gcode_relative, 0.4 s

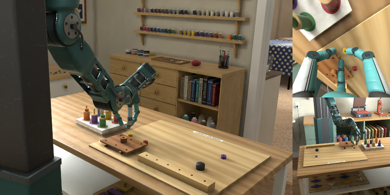R 564 44 905, 0 5 -100, 14 -99 -5, 31, tips 0 -24 152, 20 12 152, -20 12 152. Base. Camera -633 -582 1404, 88 39 -27, 42 -91 2

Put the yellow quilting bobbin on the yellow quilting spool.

G91 G1 X-1.5 Y-14.4 Z-9.3 A0.5 B0.0 C5.2 S30.4
